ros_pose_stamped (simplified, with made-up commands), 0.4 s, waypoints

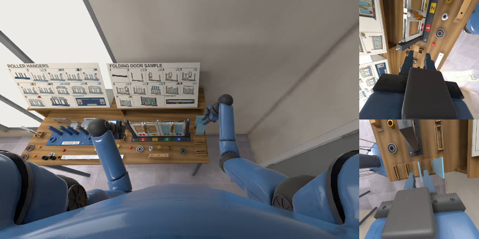R 547 -166 216, 0 36 -93, 100 0 0, 24. L 433 323 294, 39 0 -92, -92 -1 -39, 30. Base. Head 0 58. Camera 97 -2 957, 53 0 -85, 0 -100 0
right_pose: {position: {x: 0.5469, y: -0.1664, z: 0.2163}, orientation: {x: -0.693, y: -0.696, z: -0.130, w: 0.131}}
right_gripper: {position: 0.0239}
left_pose: {position: {x: 0.4330, y: 0.3228, z: 0.2945}, orientation: {x: -0.696, y: 0.690, z: -0.143, w: 0.140}}
left_gripper: {position: 0.0302}
base: {forward: 0.0000, left: 0.0000, turn_left: 0.000}
head: {pan: -0.001, tilt: 1.012}

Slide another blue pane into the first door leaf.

right_pose: {position: {x: 0.5476, y: -0.1625, z: 0.1794}, orientation: {x: -0.690, y: -0.693, z: -0.146, w: 0.147}}
left_pose: {position: {x: 0.4343, y: 0.3242, z: 0.2935}, orientation: {x: -0.696, y: 0.690, z: -0.143, w: 0.139}}
base: {forward: 0.0003, left: 0.0003, turn_left: 0.000}
